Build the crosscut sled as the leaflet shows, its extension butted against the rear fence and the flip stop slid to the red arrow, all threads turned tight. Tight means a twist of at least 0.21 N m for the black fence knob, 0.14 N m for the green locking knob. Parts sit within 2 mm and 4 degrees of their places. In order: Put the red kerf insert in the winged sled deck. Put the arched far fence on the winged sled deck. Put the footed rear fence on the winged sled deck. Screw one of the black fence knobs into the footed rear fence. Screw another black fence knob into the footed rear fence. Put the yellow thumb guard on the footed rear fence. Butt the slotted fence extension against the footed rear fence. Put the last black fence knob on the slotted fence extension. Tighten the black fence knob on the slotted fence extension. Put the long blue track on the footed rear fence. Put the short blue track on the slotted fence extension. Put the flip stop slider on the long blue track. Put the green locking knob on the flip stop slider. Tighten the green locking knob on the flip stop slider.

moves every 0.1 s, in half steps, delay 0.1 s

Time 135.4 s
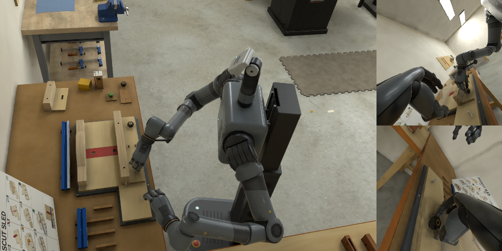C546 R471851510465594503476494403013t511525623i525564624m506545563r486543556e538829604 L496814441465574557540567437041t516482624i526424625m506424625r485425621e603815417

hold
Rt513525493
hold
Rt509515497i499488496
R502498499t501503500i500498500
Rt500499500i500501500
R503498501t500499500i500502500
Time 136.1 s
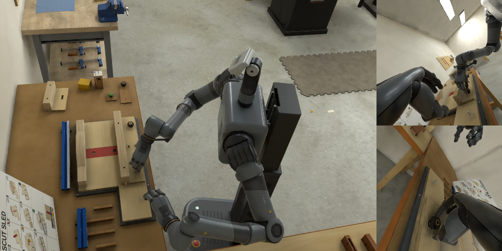C546 R471851509464593502480494402015t512523624i525564624m506545563r486543556e538828605 L496814441464574557540567437041t516482624i526424625m506424625r485425621e603815417

Rt500499500i500502500
Rt501498500i500502500
Rt501498500i500502500
Rt501498499
R500490500
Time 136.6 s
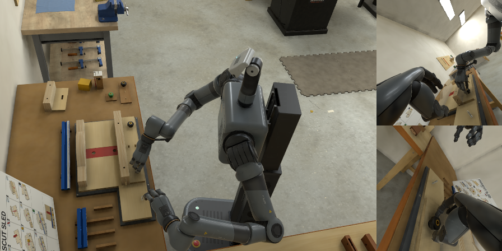C546 R471851510464593502480494402019t512521624i525567625m506545563r486543556e538828605 L496814441464574557540567437041t516482624i526424625m506424625r485425621e603815417

R500468500t501500500m500499503r500499503
R500448500t502501500i500501500m500500506r500499505
R500442500t503502500i500502500m500500506r500499505
R500450500t503502500m500500506r500499505
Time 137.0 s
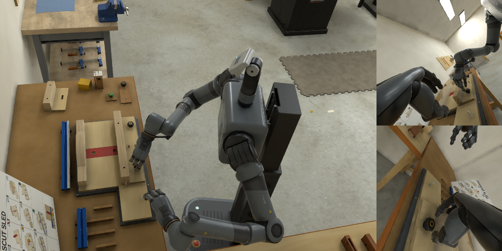C546 R471845509464593502480494402020t513520623i525568624m506544566r487542559e535827605 L496814441464574557540567437041t516482624i526424625m506424625r485425621e603815417

R500472500m500500505r500499505
R500492500m500499505r500499505
hold
hold
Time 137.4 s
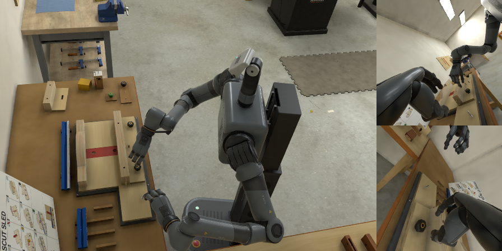C546 R471838510464593502480494402019t516521623i526570625m506544573r487541565e533825605 L496814441464574557540567437041t516482624i526424625m506424625r485425621e603815417

Ri500501501
Rt500494502i501509502m500501508
Rt500483502i502519502m500510529
Rt501475500i503529499m500537545
Rt501472497i503527497m500560539
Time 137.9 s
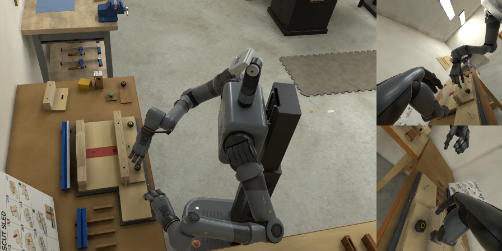C546 R471838509464593502480494402030t516515625i526580627m506544586r487540567e533825605 L496814441464574557540567437041t516482624i526424625m506424625r485425621e603815417

Rm500546521
Rm500528503
Rm500512499
hold
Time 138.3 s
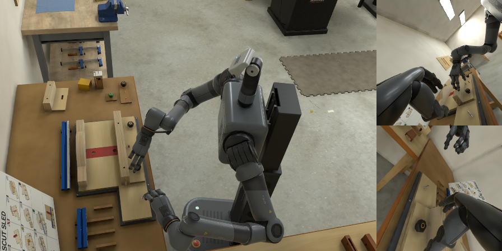C546 R471838509465593502480494402096t517488622i529606623m506599625r487540567e533825605 L496814441464574557540567437041t516482624i526424625m506424625r485425621e603815417

R499492503499500498500t500504501i499491501m500495500
R497476512500502496500t500509501m500488500
R494460529498504492500t500510501i499492501
R487452557498506487500t500508501i500495500m500495500
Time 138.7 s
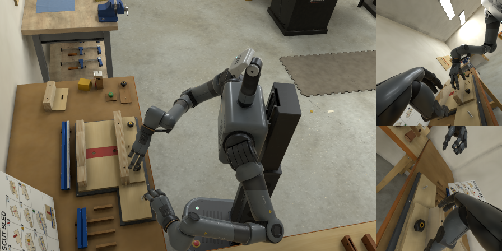C546 R471836511466594502479494402091t517492623i528599625m506599625r487540567e532824605 L496814441464574557540567437041t516482624i526424625m506424625r485425621e603815417

R481454586499508483500t500506501i500496500m500498500
R478460606496508482500t500502500i500498500
R476468618496508482500e522484550
R475476623498508481500e522484545
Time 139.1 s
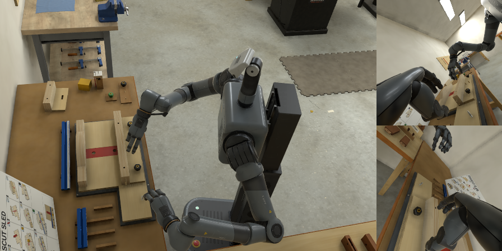C546 R468826528477597501473495404077t517500624i528593625m506594624r487540567e533819613 L496814441464574557540567437041t516482624i526424625m506424625r485425621e603815417

R474484621498508481500
R474490617498508481500
R476498611496508482500
R480502596498508486500
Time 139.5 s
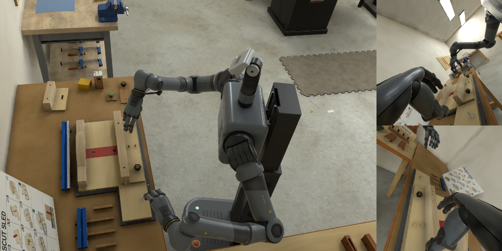C546 R463822554490600499467496406078t517500623i528594625m506594624r487540567e538816623 L496814441464574557540567437041t516482624i526424625m506424625r485425621e603816417

R484508574499506489500
R488516550499504494500
R493518532500502496500
R498510514
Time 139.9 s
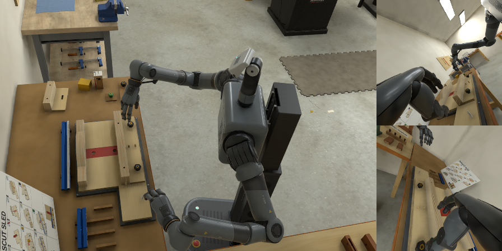C546 R460824571499600497463497407078t517500623i528594625m506594624r487540567e541813627 L496814441464574557540567437041t516482624i526424625m506424625r485425621e603816417

hold
R500500500
R500500500
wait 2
B500500498
B500500493
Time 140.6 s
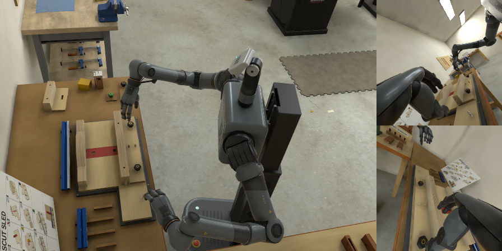C546 R460826573500600498463498407078t517500623i528594625m506594624r487540567e541813628 L496814441464574557540567437041t516482624i526424625m506424625r485425621e603816417

B500500483
B500500472
L499500503 B500500462
R500500504 B500500454
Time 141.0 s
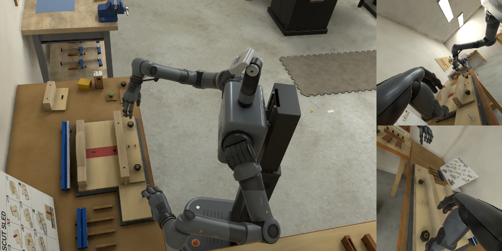C546 R462825579499600498458498409078t517500623i528594625m506594624r487540567e546813630 L493814445467574558537567436041t516482624i526424625m506424625r485425621e598816417

L499498503 B500500446
B500500440
R503500501 B500500434
B500500428
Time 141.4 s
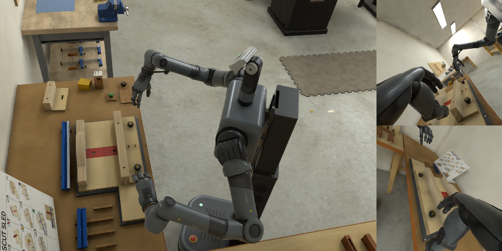C546 R473825599499600498444498417078t517500623i528594625m506594624r487540567e564813636 L481814462477574563526567430041t516482624i526424625m506424625r485425621e581816417

L501500502 B500500424
B500500422
B500500420
L500500500 B500500420
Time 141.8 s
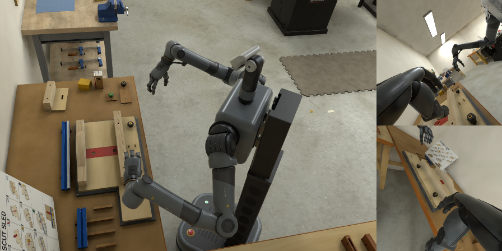C546 R493826624499600498427498432078t517500623i528594625m506594624r487540567e590813640 L471814489492574566510567426041t516482624i526424625m506424625r485425621e557816422

B500500421
B500500423
B500500427
B500500432
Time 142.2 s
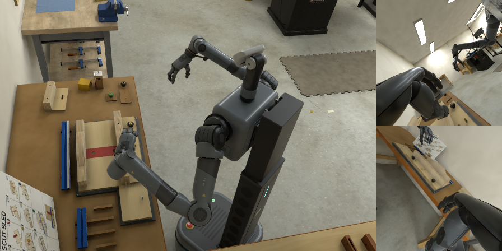C546 R517826643498600498414498449078t517500623i528594625m506594624r487540567e619813637 L466814516506574567494567426041t516482624i526424625m506424625r485425621e534816434

B500500438
B500500445
B500500453
L499500498 B500500461
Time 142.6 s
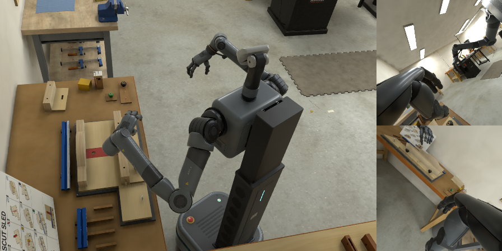C546 R543826656498600499406497467078t517500623i528594625m506594624r487540567e640813630 L468814542519574564479567429041t516482624i526424625m506424625r485425621e518816447

R497500499 B500500470
L499500498 B500500480
B500500490
R497500499 L500500496 B502500498
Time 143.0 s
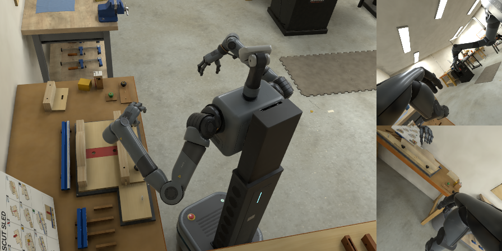C546 R559826661498600499402497478078t517500623i528594625m506594624r487540567e650813624 L471814556527574561471567432041t516482624i526424625m506424625r485425621e511816455

B510500501
R498500501 B522500501
B534500500
B543500500
